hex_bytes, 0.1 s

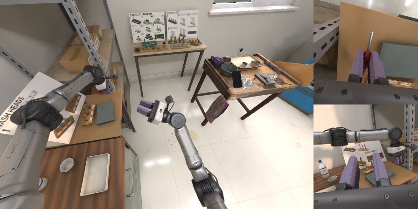R -70 389 271, -92 -30 25, 26 0 97, 28. L -354 553 514, 7 100 5, 23 3 -97, 13. Base. Camera 1434, 0 81 59, 100 0 0

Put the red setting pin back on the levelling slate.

800800800800800800B4F7D77D98BE8107BC7F0FFF800800800
